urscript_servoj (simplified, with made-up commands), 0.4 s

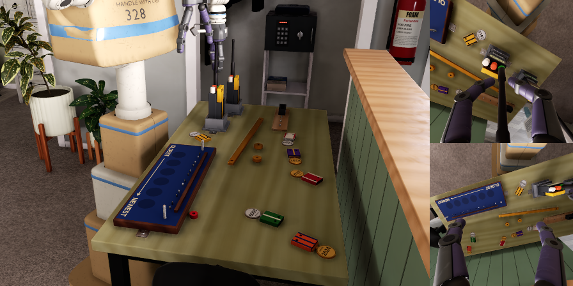R joints 131 10 -105 103 -73 37 93, 341 -109 333, 0 0 -100, 0 100 0, 126, tips 0 -74 146, 0 74 147. L joints 112 14 -104 130 -70 11 163, 267 133 205, 0 0 -100, -74 68 0, 23, tips 0 20 146, 0 -19 147. Torso joints 619. Base. Camera 920 -1023 533, -45 79 -42, 87 50 1
right: servoj([2.2788, 0.1740, -1.8329, 1.8017, -1.2776, 0.6400, 1.6302])
right: rq_move(0)
right: set_thumb([0.000, -0.074, 0.146])
right: set_index([0.000, 0.074, 0.147])
left: servoj([1.9560, 0.2388, -1.8237, 2.2608, -1.2191, 0.1838, 2.8365])
left: rq_move(209)
left: set_thumb([0.000, 0.020, 0.146])
left: set_index([0.000, -0.019, 0.147])
set_torso([0.619])
set_base([0.000, 0.000, 0.0000])

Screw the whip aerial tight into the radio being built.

left: servoj([1.9498, 0.2379, -1.8169, 2.2628, -1.2260, 0.1823, 2.9577])
left: set_index([0.000, -0.019, 0.146])
set_base([0.000, 0.000, 0.0003])
